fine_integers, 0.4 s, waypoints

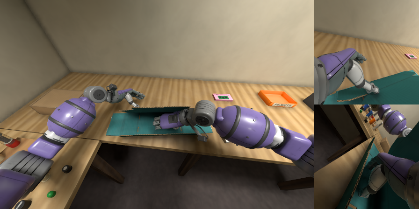R 445 -46 17, 38 5 -92, -3 100 4, 76, tips 12 0 124, 20 92 125, 4 92 125, -12 93 121. L 567 87 70, -11 -74 -67, -99 7 10, 96, tips 22 6 123, 21 -106 124, 4 -106 126, -12 -107 121. Base. Head 0 46. Camera 162 -1 474, 69 0 -72, 0 -100 0
44508,-4581,1722,-254,27477,643,7612,1202,44,12378,2040,9159,12546,427,9153,12544,-1241,9286,12139,56675,8705,7011,16706,-17122,6406,9600,2176,643,12335,2133,-10594,12415,361,-10575,12563,-1249,-10675,12141,0,0,0,-14,8044

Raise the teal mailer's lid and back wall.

44657,-4729,1082,-270,27599,561,7281,1479,330,12498,2056,9020,12518,429,9037,12547,-1244,9270,12139,62873,10935,8679,16893,-16003,9078,9600,1703,902,12243,2138,-10604,12420,366,-10591,12561,-1240,-10667,12124,-77,5,2,2,8038
